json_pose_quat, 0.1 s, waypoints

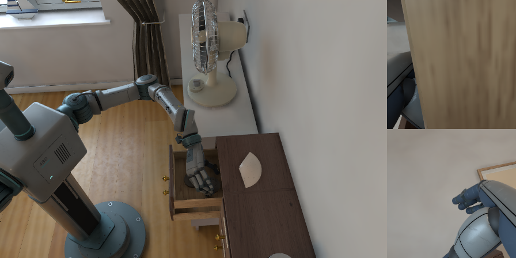R 290 -208 1549, 50 86 -15, 70 -30 64, 93, tips 15 -10 122, 21 103 119, 4 105 123, -13 105 119, -28 101 98. L 673 153 1185, 79 0 -61, -7 99 -9, 72, tips 15 -2 121, 21 -89 123, 4 -89 123, -12 -90 120, -28 -90 104. Camera 835 -261 2050, -29 54 -79, 89 45 -2
{"right": {"position": [0.290, -0.208, 1.549], "rotation": [0.110, -0.485, -0.582, -0.644], "gripper": 0.093, "thumb": [0.015, -0.010, 0.122], "index": [0.021, 0.103, 0.119], "middle": [0.004, 0.105, 0.123], "ring": [-0.013, 0.105, 0.119], "little": [-0.028, 0.101, 0.098]}, "left": {"position": [0.673, 0.153, 1.185], "rotation": [0.440, -0.049, 0.896, -0.025], "gripper": 0.072, "thumb": [0.015, -0.002, 0.121], "index": [0.021, -0.089, 0.123], "middle": [0.004, -0.089, 0.123], "ring": [-0.012, -0.090, 0.120], "little": [-0.028, -0.090, 0.104]}}

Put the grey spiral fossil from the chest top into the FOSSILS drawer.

{"right": {"position": [0.290, -0.208, 1.550]}, "left": {"position": [0.664, 0.148, 1.215], "rotation": [0.443, -0.051, 0.895, -0.023], "gripper": 0.069, "thumb": [0.016, -0.005, 0.122], "middle": [0.004, -0.090, 0.123], "ring": [-0.012, -0.090, 0.119]}}
